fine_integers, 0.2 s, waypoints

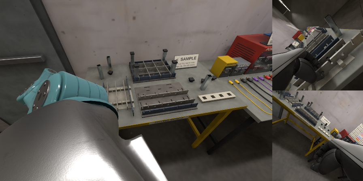R 461 -317 226, 0 1 -100, 50 87 1, 13, tips 15 33 124, 21 61 125, 5 60 125. L 18 690 48, 13 -4 -99, -94 31 -14, 12, tips 15 -34 125, 22 -60 125, 5 -61 125. Base. Head 62 44. Camera 79 72 607, 34 63 -70, 88 -48 0
46104,-31747,22553,8135,30313,103,1320,1525,3253,12437,2087,6117,12528,465,6030,12496,1778,68965,4786,-17954,24722,-1703,1155,1494,-3406,12462,2156,-5974,12511,454,-6148,12511,0,0,0,10749,7689

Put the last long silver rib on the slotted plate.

46155,-31754,22529,8137,30318,102,1271,1453,3284,12454,2024,6059,12531,467,6035,12493,1963,68923,4699,-17908,24780,-1669,145,1494,-3986,12460,2155,-5585,12510,454,-5681,12518,2,6,0,10740,7689
